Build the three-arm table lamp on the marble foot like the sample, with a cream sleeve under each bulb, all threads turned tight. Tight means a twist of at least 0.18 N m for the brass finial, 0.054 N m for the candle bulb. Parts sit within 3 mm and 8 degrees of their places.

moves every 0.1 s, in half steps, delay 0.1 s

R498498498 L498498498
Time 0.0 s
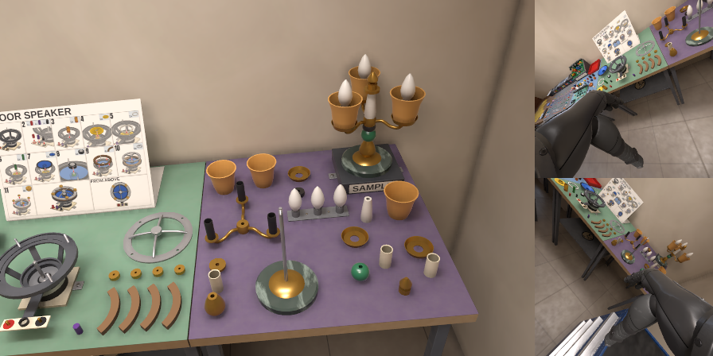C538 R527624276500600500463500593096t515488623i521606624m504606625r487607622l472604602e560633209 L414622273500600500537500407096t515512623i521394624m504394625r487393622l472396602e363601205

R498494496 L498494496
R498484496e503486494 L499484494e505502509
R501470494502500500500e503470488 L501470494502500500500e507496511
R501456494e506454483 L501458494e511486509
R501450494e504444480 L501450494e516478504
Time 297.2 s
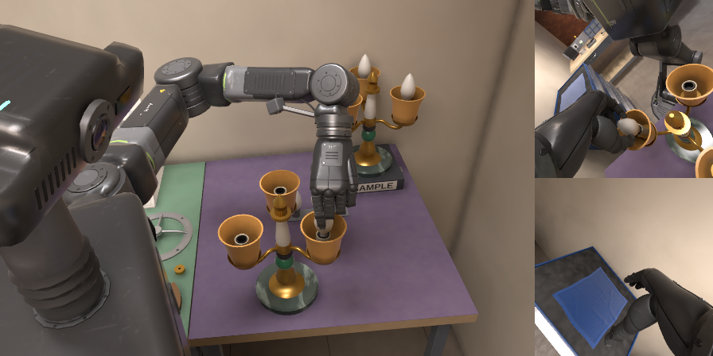C538 R577575225500600500593500537096t515488623i521606624m504606625r487607622l472604602e498573190 L514636394500600500514500599018t516476625i515432625m506456572r490458564l478460558e451597447

Lt498490498i501511498
hold
Lt497491499i503509498
Lt496491499i505510498
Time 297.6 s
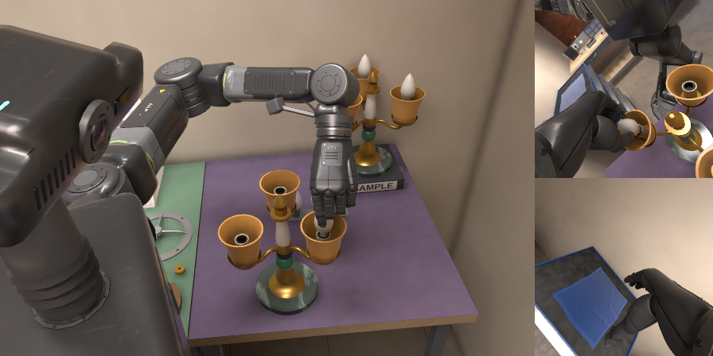C538 R577575225500600500593500537096t515488623i521606624m504606625r487607622l472604602e498573190 L514636394500600500514500599013t515473624i515434625m506456572r490458564l478460558e451597447

Lt494490498i506511497
Lt494489498i505511497
Lt495488498i504512497
L500500502t497487499i503512498
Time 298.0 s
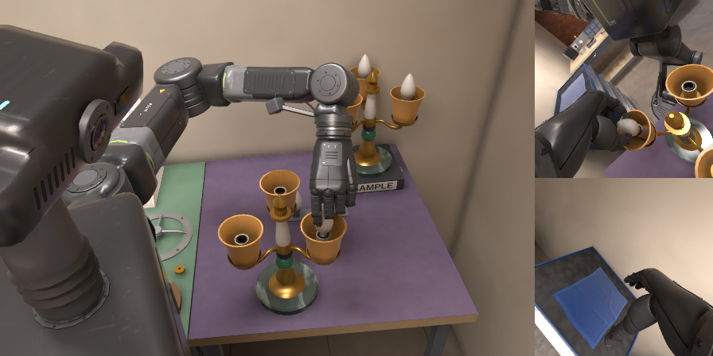C538 R577575225500600500593499537096t515488623i521606624m504606625r487607622l472604602e498573190 L514636394500600500514500599010t507472625i524436625m506456572r490458564l478460558e451597447

Lt498487499i501512498
Lt496497500i504503500
Lt495500500i504500500
Lt495501500i504498500
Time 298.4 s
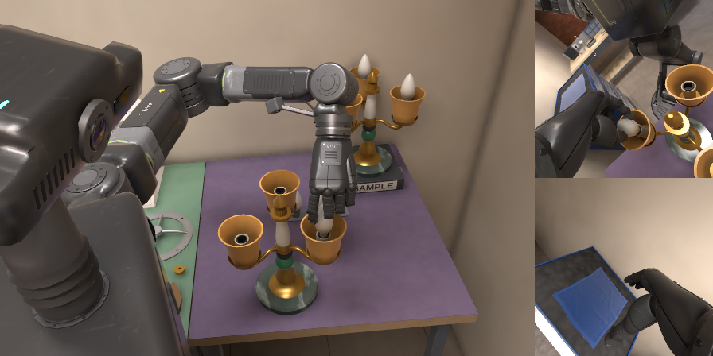C538 R577575225500600500593499537096t515488623i521606624m504606625r487607622l472604602e498573190 L514636394500600500514500599005t500468625i530441626m506456572r490458564l478460558e451596447

Lt499504500i500495500
Lt507507500i494492500
Lt515509500i487492500
Lt517507500i484494500
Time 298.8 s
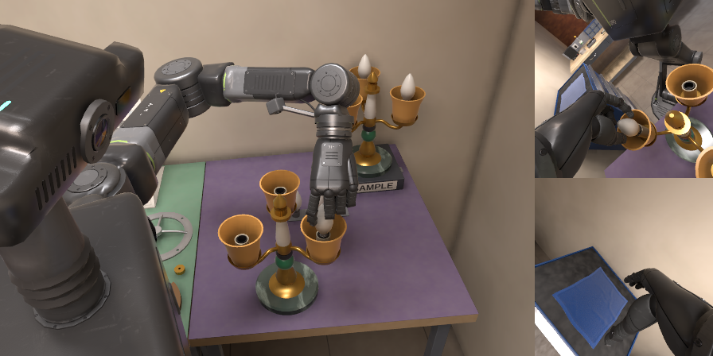C538 R577575225500600500593500537096t515488623i521606624m504606625r487607622l472604602e498573190 L514636394500600500514500599013t502473625i528434626m506456572r490458564l478460558e451597447

Lt512502499i489499499
Lt506495499i495505499
Lt502490498i500510498
Lt500489498i501511498
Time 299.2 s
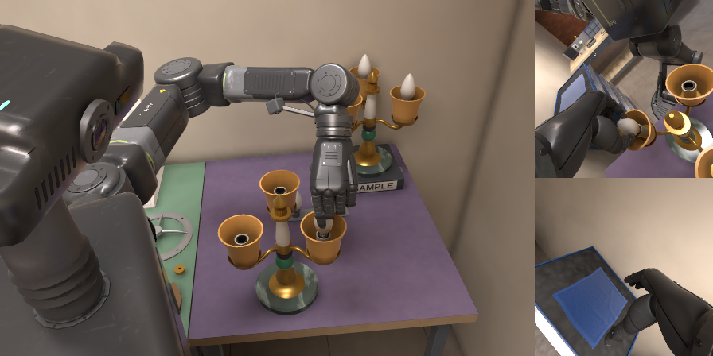C538 R577575225500600500593500537096t515488623i521606624m504606625r487607622l472604602e498573190 L514636394500600500514500599016t517475624i515432625m506456572r490458564l478460558e451597447

Lt498491498
Lt497491498i503510498
Lt496490499i504510498
L500500502t495490499i505511498
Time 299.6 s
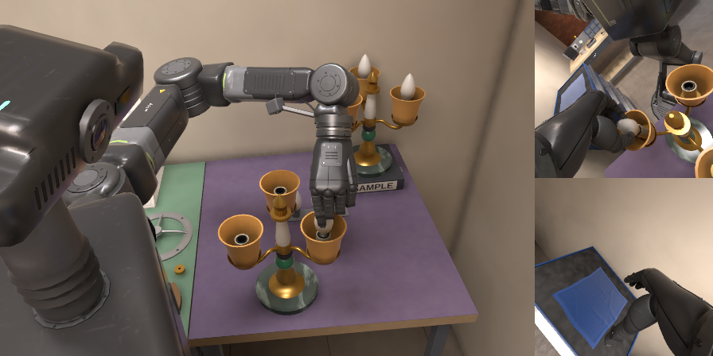C538 R577575225500600500593500537096t515488623i521606624m504606625r487607622l472604602e498573190 L514636394500600500514500599014t515474624i516434625m506456572r490458564l478460558e451597447

Lt494488499i505512498
Lt495487498i505512497
Lt496486498i504513497
Li502512497
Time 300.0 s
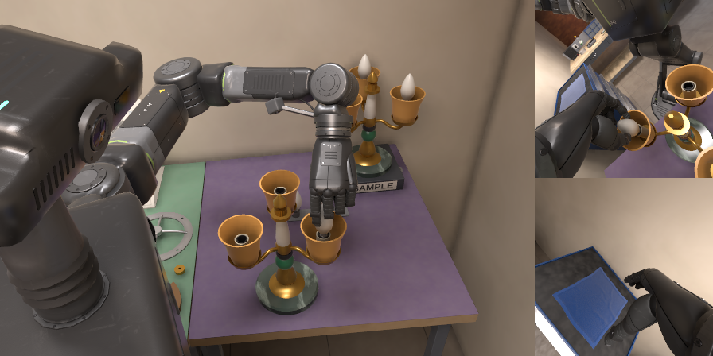C538 R577575225500600500593499537096t515488623i521606624m504606625r487607622l472604602e498573190 L514636394500600500514500599010t505471625i525437626m506456572r490458564l478460558e451597447

Lt501487499i500511498
Lt497498500i503501500
Lt495501500i504498500
Lt497503500i503496500
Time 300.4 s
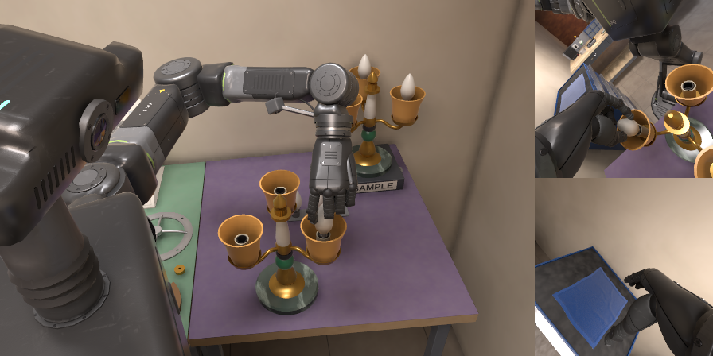C538 R577575225500600500593500537096t515488623i521606624m504606625r487607622l472604602e498573190 L514636394500600500514500599005t499468625i531441626m506456572r490458564l478460558e451597447

Lt503506500i497493500
Lt512508500i489492500
Lt517508500i484493500
Lt515504500i487497500
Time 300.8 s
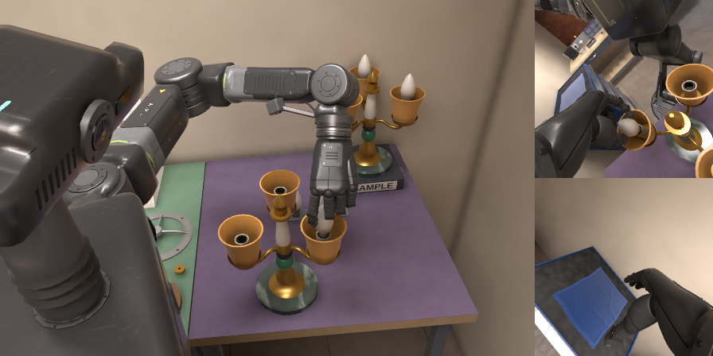C538 R577575225500600500593500537096t515488623i521606624m504606625r487607622l472604602e498573190 L514636394500600500514500599015t505475625i525433626m506456572r490458564l478460558e451597447

Lt509498499i493503499
Lt503492499i498508499
Lt501489498i501511498
Lt498491498i501510498
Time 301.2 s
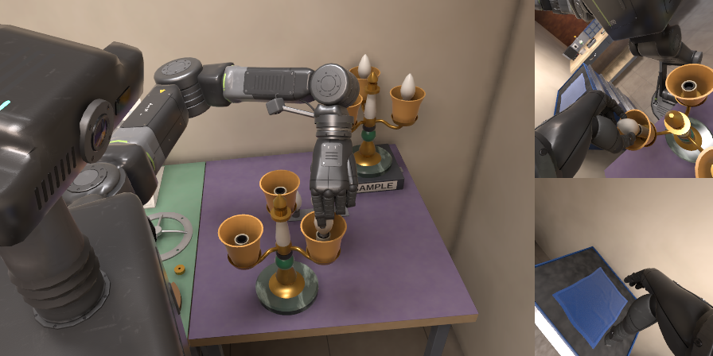C538 R577575225500600500593500537096t515488623i521606624m504606625r487607622l472604602e498573190 L514636394500600500514500599013t517473624i515434625m506456572r490458564l478460558e451597447

Lt497492498i502509498
Lt496492499i503509498
L500500502t495491499i505509498
Lt494490499i505510498
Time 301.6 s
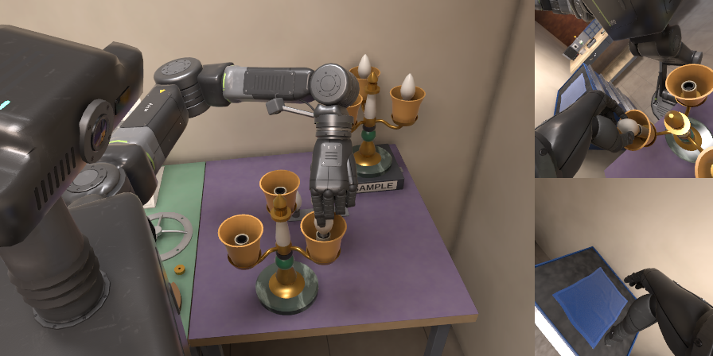C538 R577575225500600500593500537096t515488623i521606624m504606625r487607622l472604602e498573190 L514636394500600500514500599012t514473625i517435625m506456572r490458564l478460558e451597447

Lt494489498i505511497
Lt495488498i504511497
Lt497487499i503511498
Li501511498
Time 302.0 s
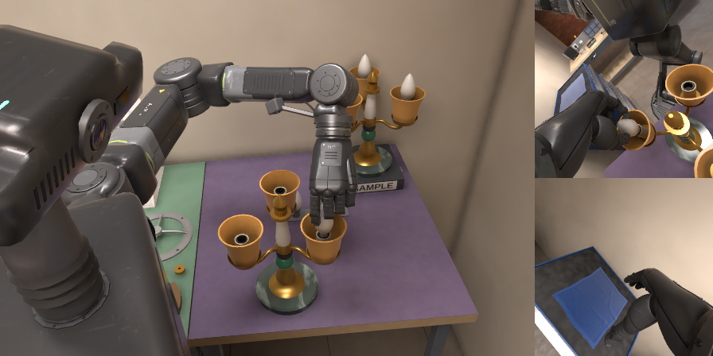C538 R577575225500600500593499537096t515488623i521606624m504606625r487607622l472604602e498573190 L514636394500600500514500599007t504470625i526439625m506456572r490458564l478460558e451597447

Lt496498500i503502500
Lt495501500i504498500
Li504496500
Lt500505500i500494500
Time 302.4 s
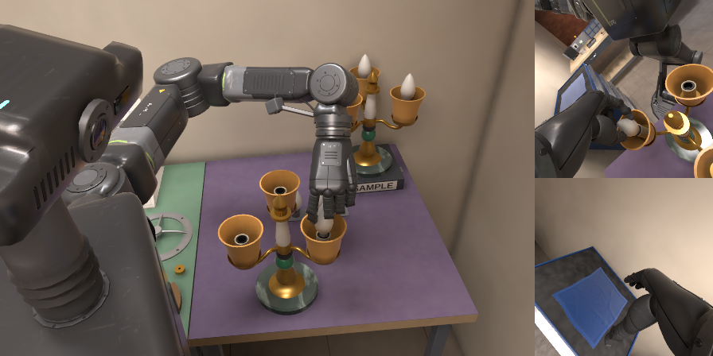C538 R577575225500600500593500537096t515488623i521606624m504606625r487607622l472604602e498573190 L514636394500600500514500599005t498469625i531441625m506456572r490458564l478460558e451597447

Lt509508500i493492500
Lt515509500i485492500
Lt517506499i485495500
Lt511501499i490500500
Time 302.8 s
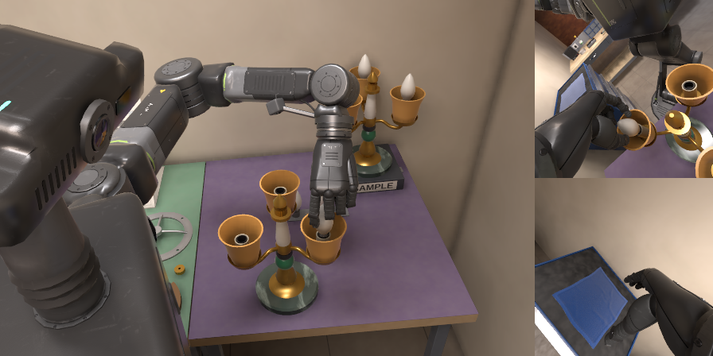C538 R577575225500600500593500537096t515488623i521606624m504606625r487607622l472604602e498573190 L514636394500600500514500599018t509476625i521431626m506456572r490458564l478460558e451597447

Lt505494499i497506499
Lt501490499i500511499
Lt498490499i501511498
hold
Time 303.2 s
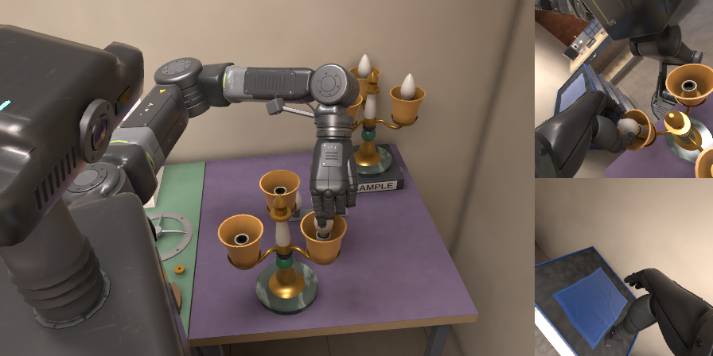C538 R577575225500600500593500537096t515488623i521606624m504606625r487607622l472604602e498573190 L514636394500600500514500599014t517474625i515434626m506456572r490458564l478460558e451597447

Lt497491498i503509497
Lt496490498i505509498
Lt495489498i506510498
Lt494488498i505511497
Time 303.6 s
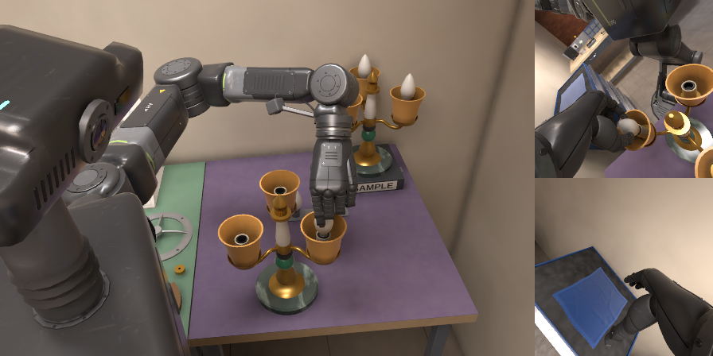C538 R577575225500600500593500537096t515488623i521606624m504606625r487607622l472604602e498573190 L514636394500600500514500599013t512474625i519435626m506456572r490458564l478460558e451597447

Lt495487498i504511497
Lt497486499i503512498
Lt499487499i502511498
L500500500t497496500i504503500
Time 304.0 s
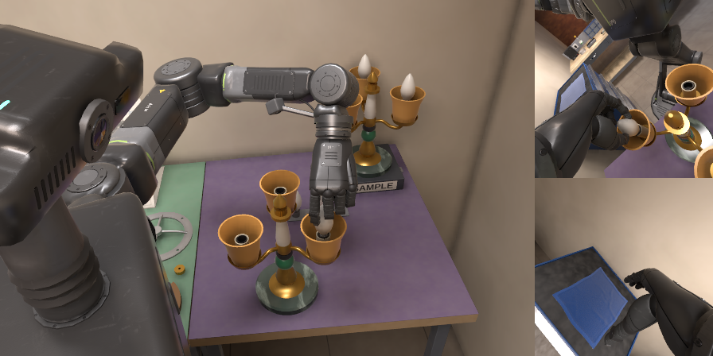C538 R577575225500600500593500537096t515488623i521606624m504606625r487607622l472604602e498573190 L514636394500600500514500599006t502469625i527440626m506456572r490458564l478460558e451597447

Lt497499500i504499500
Lt496502500i504497500
Lt499503500i502495500
Lt505506500i495493500
